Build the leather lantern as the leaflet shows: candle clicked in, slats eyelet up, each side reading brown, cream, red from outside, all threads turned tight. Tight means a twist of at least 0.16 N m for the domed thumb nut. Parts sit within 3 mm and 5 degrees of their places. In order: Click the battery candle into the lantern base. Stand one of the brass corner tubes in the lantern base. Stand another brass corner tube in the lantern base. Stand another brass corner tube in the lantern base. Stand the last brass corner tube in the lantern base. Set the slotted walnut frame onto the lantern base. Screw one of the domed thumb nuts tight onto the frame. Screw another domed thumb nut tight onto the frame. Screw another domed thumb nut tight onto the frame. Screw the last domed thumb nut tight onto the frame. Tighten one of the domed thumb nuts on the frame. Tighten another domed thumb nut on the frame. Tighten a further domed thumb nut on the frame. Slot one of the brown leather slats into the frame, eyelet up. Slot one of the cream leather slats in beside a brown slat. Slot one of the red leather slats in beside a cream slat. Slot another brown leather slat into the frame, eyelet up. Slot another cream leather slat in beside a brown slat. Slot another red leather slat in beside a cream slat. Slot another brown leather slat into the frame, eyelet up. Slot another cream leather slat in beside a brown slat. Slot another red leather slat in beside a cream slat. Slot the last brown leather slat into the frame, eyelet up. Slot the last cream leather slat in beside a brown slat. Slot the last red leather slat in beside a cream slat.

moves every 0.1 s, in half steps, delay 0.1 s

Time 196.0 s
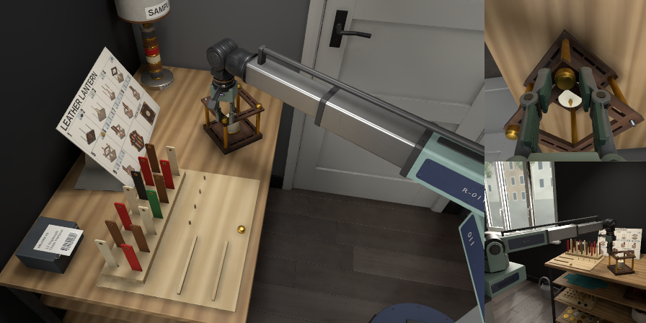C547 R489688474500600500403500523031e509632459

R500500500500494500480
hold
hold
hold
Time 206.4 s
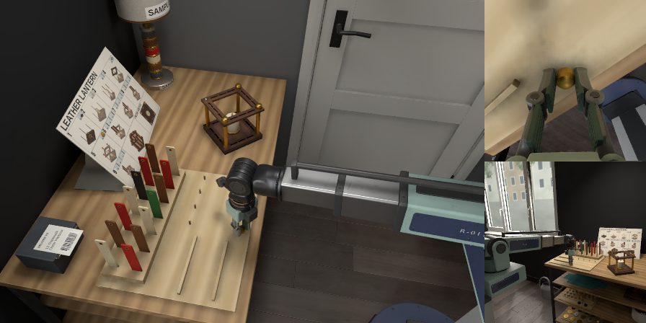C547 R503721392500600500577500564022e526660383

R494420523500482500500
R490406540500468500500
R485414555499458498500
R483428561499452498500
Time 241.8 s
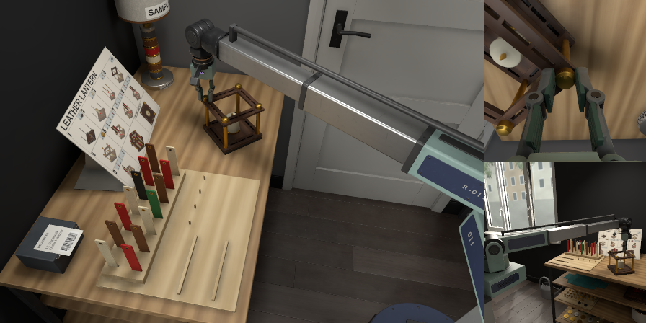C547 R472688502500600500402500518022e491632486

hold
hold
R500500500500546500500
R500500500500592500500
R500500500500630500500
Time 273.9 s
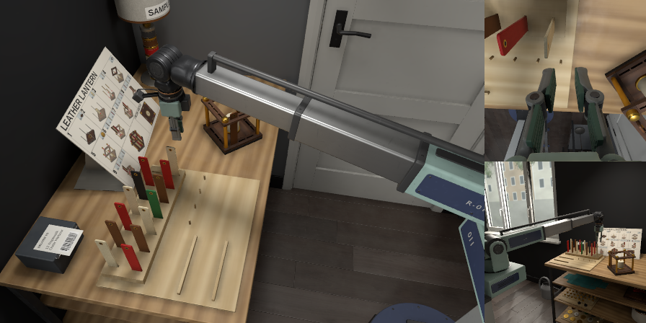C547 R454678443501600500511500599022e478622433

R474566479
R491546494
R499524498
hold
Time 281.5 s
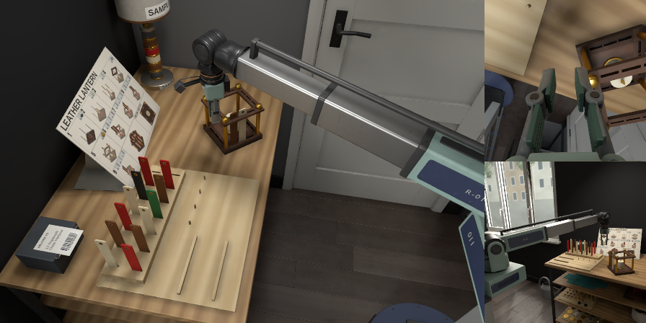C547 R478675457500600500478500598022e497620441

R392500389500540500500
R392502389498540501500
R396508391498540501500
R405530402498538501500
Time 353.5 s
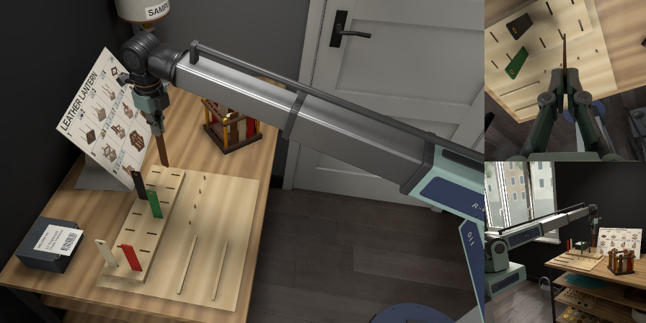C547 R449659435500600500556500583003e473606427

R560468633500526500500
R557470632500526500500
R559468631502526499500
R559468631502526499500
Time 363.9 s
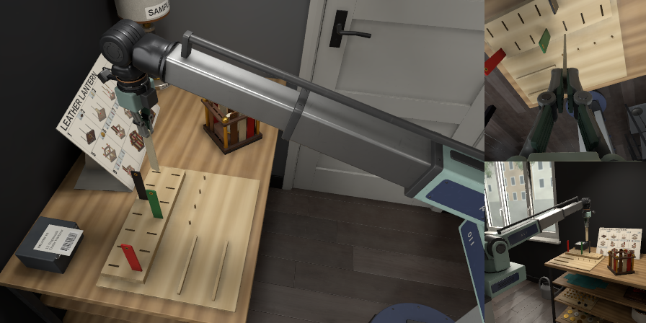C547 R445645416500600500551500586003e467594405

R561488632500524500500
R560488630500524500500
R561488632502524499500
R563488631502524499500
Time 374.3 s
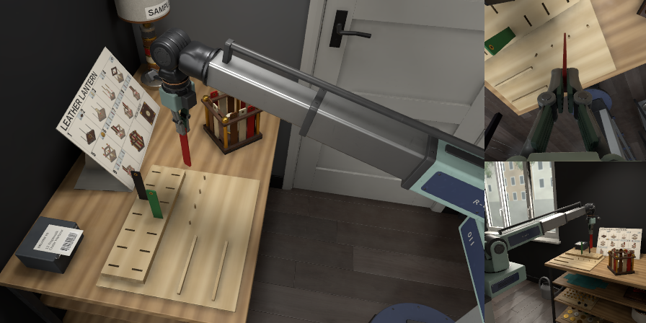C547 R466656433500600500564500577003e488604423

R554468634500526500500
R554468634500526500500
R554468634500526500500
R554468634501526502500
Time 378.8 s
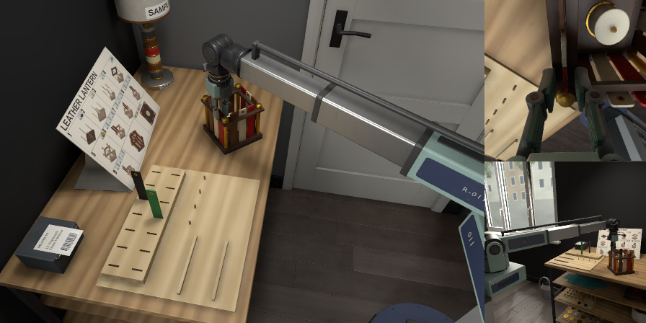C547 R486688480500600500585500553022e505632464

hold
hold
R500478500
R502452496
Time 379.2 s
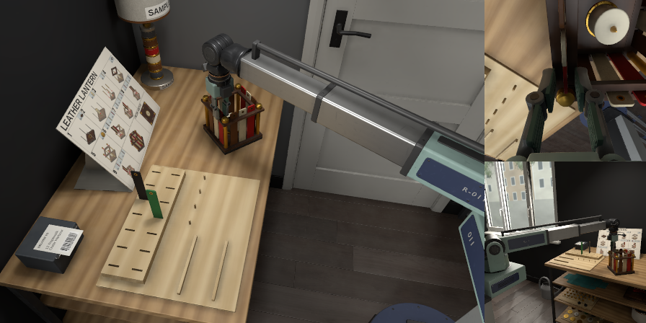C547 R486688480500600500585500553022e505631464

R512420485
R527404468500500500540
R549406442500500500540
R566418422500500500540
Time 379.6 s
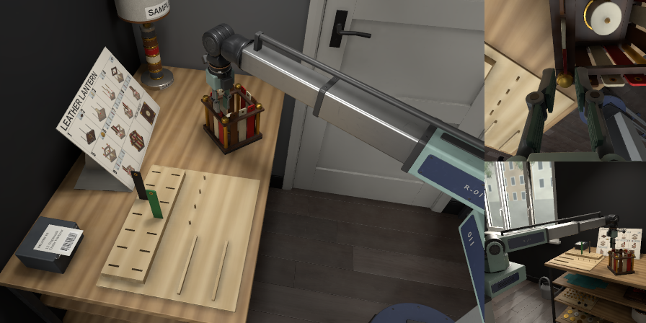C547 R488676477500600501585500553022e509619460

R576430408500500500540
R578440407500500500540
R568452421500500500537
R551464439
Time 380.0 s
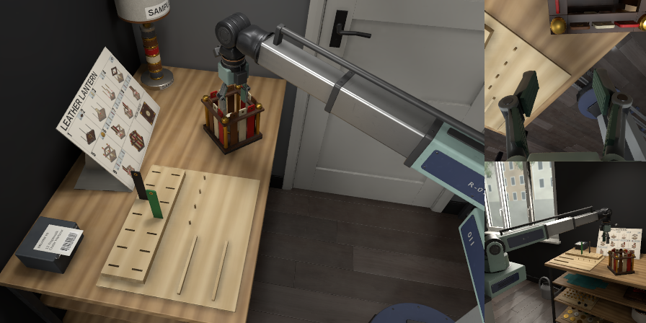C547 R500664463499600501585500553071e521610446

R531478463
hold
hold
hold
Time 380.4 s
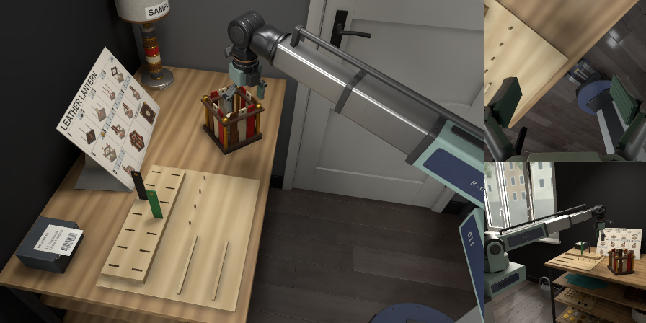C547 R505660457499600501585500553096e525608442

hold
hold
hold
hold
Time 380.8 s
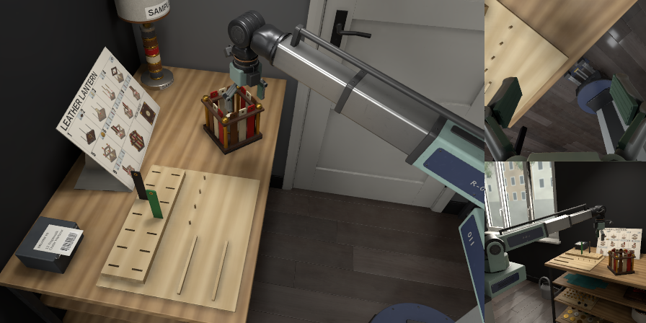C547 R505660457499600501585500553096e525608442

hold
hold
hold
hold
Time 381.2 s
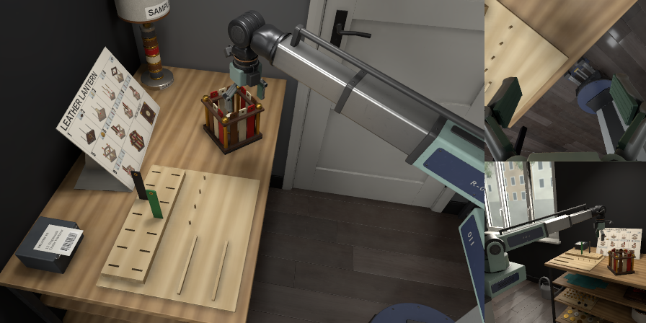C547 R505660457499600501585500553096e525608442

done
